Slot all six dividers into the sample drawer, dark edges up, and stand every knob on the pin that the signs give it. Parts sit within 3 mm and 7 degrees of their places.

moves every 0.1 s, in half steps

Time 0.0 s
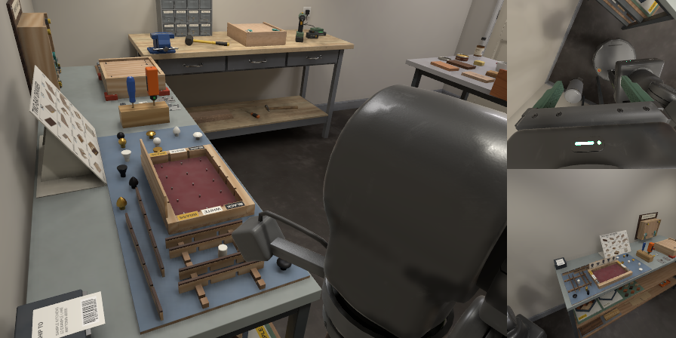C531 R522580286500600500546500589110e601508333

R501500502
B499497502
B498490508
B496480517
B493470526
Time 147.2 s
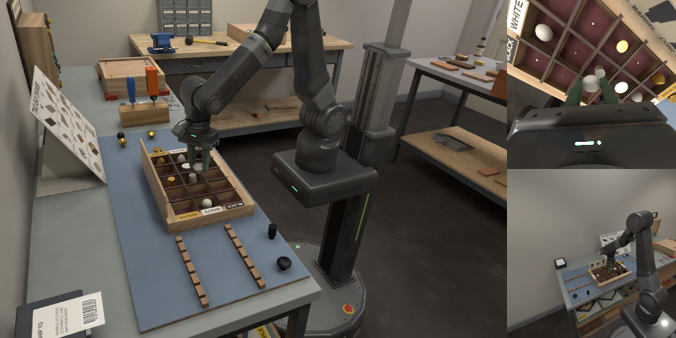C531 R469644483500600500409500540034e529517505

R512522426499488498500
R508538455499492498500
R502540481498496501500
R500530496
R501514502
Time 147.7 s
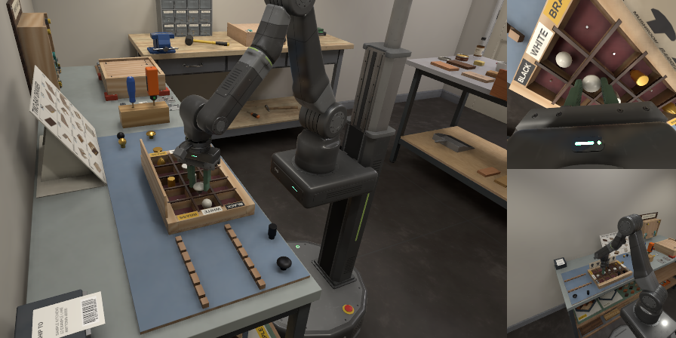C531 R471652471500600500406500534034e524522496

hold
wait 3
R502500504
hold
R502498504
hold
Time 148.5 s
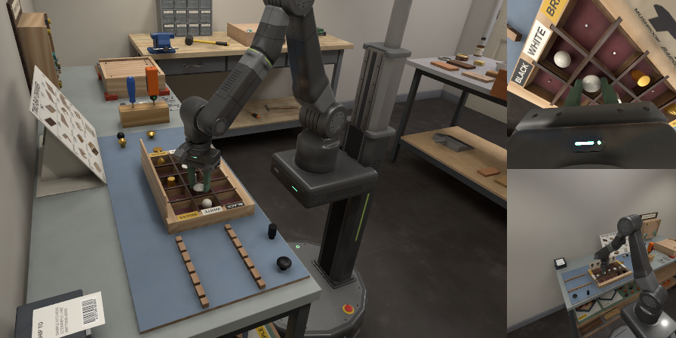C531 R471653472500600500406500534034e524522496

hold
hold
R500502500
R500506500
R501508502
R501506502
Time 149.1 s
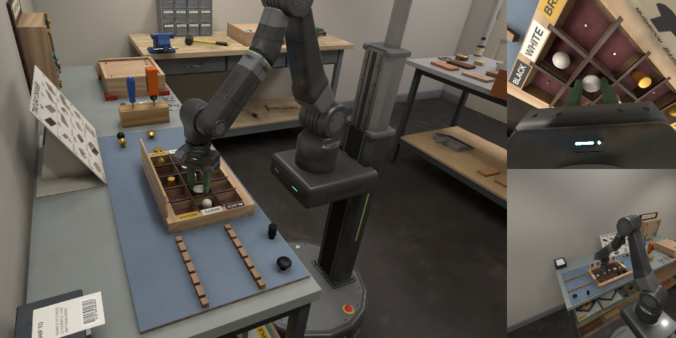C531 R471654472500600500406500534034e523523495

R503506501
R503508501
R501510502
R501508502
R501504502
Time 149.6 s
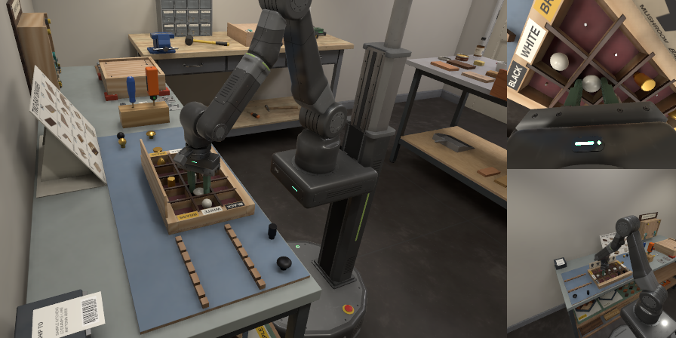C531 R471656471500600500406500534034e522524494

hold
hold
R501500502500500500510
R501500502500500500505
hold
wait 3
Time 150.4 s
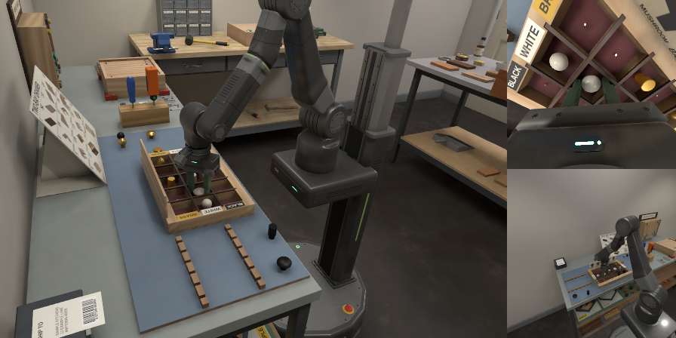C531 R471657472500600500406500534039e522524494

R503488501
R503470501
R511452495500502500500
R526438484500508500500
R549446467500514500500
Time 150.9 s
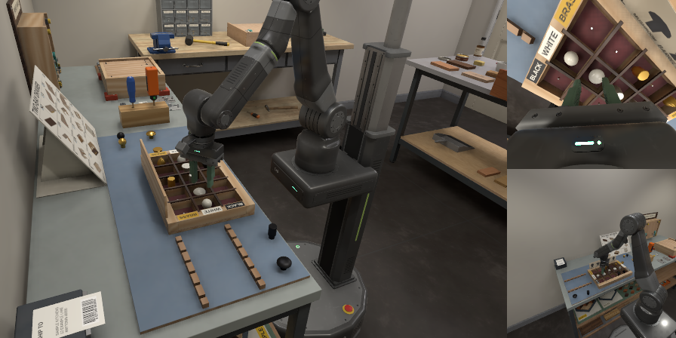C531 R475646469500600500408500538039e529519498

R572472450500520500500
R583494440500524500500
R585500437500524500500
R585500437499524498500
R585498437499524498500
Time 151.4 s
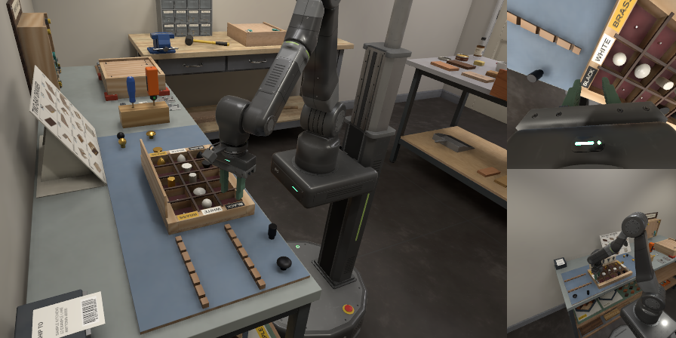C531 R495644454500600500417500556039e542516495

R586498439499524498500
R586500439497524499500
R584500439498524501500
R581502441500522500500
R561508456499516498500
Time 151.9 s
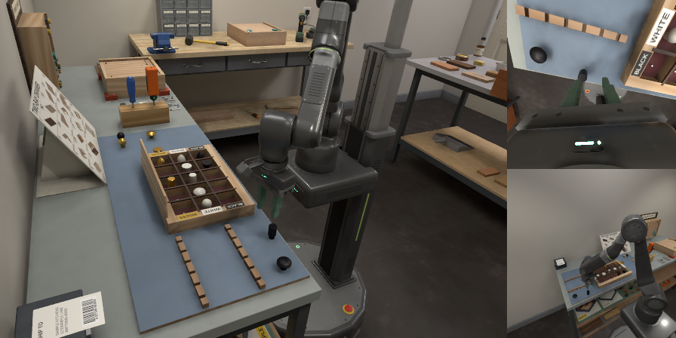C531 R519644437499600500432499573039e552517489

R531516477499510498500
R510516493499506498500
hold
hold
hold
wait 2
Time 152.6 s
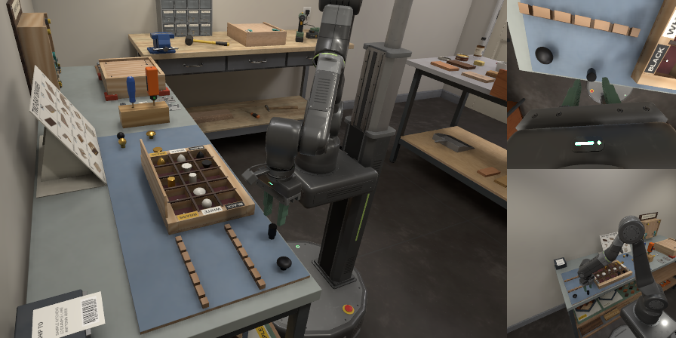C531 R523647433500600500436500577039e554518486

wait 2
R498500501
hold
R499498503
hold
R501502502
R501520502
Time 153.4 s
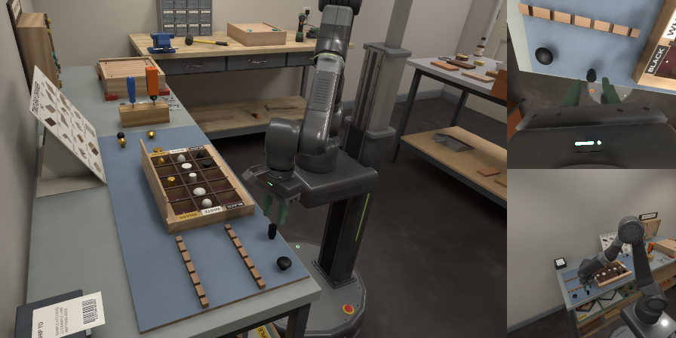C531 R523648433500600500436500577039e553518485

R499536503
R499542503
R501536502
R501522502
hold
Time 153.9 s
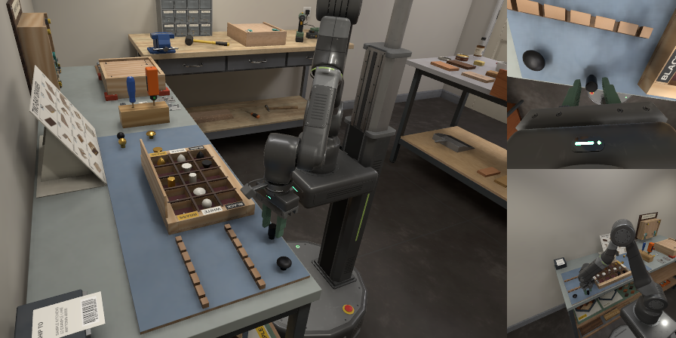C531 R523656433500600500436500577039e551522478

hold
R499498503498500501461
hold
hold
hold
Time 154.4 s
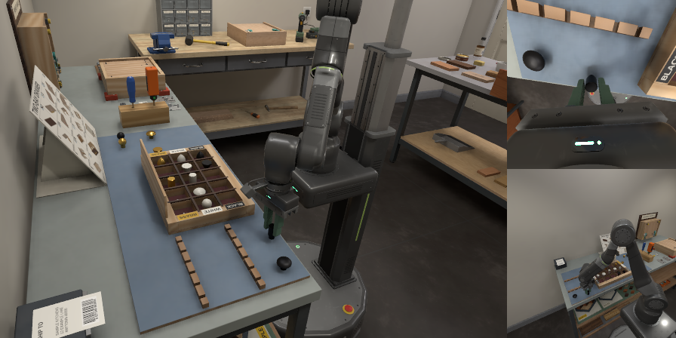C531 R523656433500600500436500577025e551522479

hold
hold
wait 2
R502480504
R499460507500502500500
R484440523500508500500
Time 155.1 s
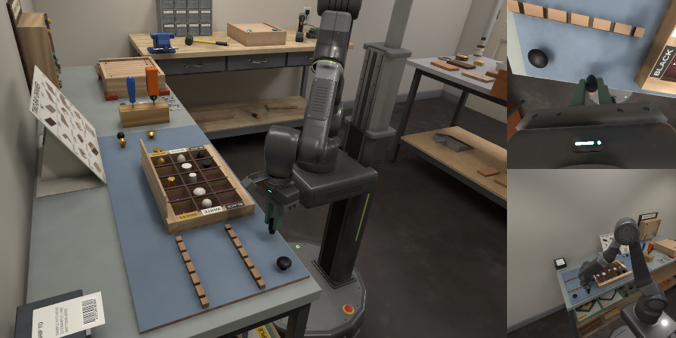C531 R522651434500600500437500577021e552520482

R469432543500510500500
R455448565500510500500
R444474580500510500500
R439492587500510500500
R437498588501510502500
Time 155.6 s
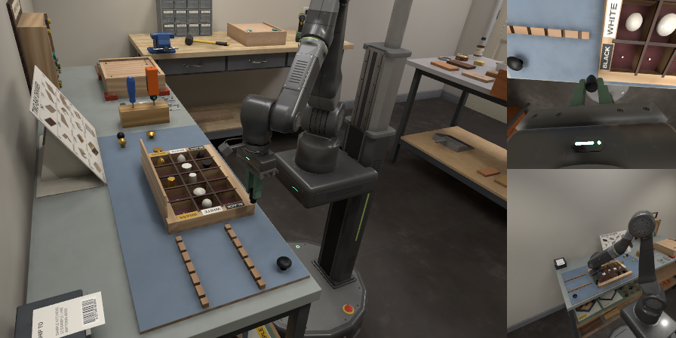C531 R508642454500600499445501584021e550514498

R437500588501510502500
R437500588501510502500
R437498588501508502500
R437500588501508502500
R437502588502510499500
